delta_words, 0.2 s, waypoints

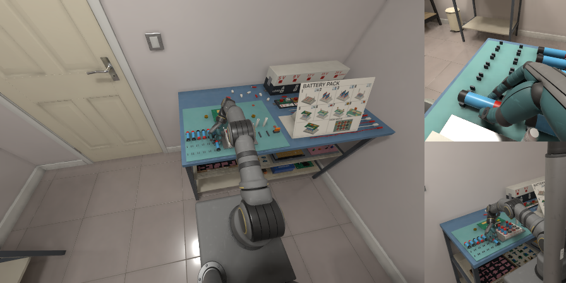R 26 630 469, 23 73 -64, -97 16 -17, 7, tips 13 25 105, 13 52 106, 5 37 62. Base. Camera 652, 0 80 61, 100 0 0

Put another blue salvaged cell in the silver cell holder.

R right 0 close 7t500507498i501493498m500500497 B500500500
